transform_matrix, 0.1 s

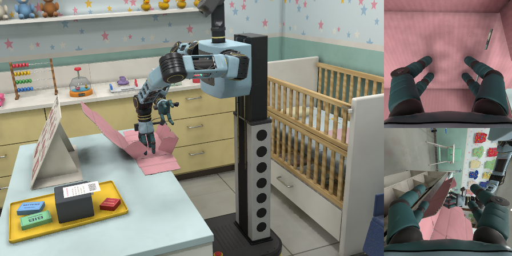R 257 -211 905, -2 99 -17, -2 17 99, 81, tips 19 -49 131, 19 48 131, -19 49 131, -19 -48 131. L 425 34 838, 0 0 -100, -1 100 0, 58, tips 19 37 131, 19 -37 131, -19 -37 131, -19 37 131. Base. Camera 701 1657 1481, -27 -91 -32, -95 31 -5
right matrix: -1.000 -0.017 -0.018 0.257 -0.021 0.168 0.986 -0.211 -0.014 0.986 -0.169 0.905; gripper: 0.081; thumb: 0.019 -0.049 0.131; index: 0.019 0.048 0.131; middle: -0.019 0.049 0.131; ring: -0.019 -0.048 0.131
left matrix: -1.000 -0.008 -0.005 0.425 -0.008 1.000 0.001 0.034 0.005 0.001 -1.000 0.838; gripper: 0.058; thumb: 0.019 0.037 0.131; index: 0.019 -0.037 0.131; middle: -0.019 -0.037 0.131; ring: -0.019 0.037 0.131
base: 0.000 0.000 0.000

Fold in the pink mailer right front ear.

right matrix: -1.000 -0.004 -0.008 0.278 -0.009 0.174 0.985 -0.193 -0.002 0.985 -0.174 0.887; gripper: 0.082; thumb: 0.019 -0.048 0.131; middle: -0.019 0.048 0.131
left matrix: -1.000 -0.008 -0.003 0.425 -0.008 1.000 -0.001 0.034 0.003 -0.001 -1.000 0.830
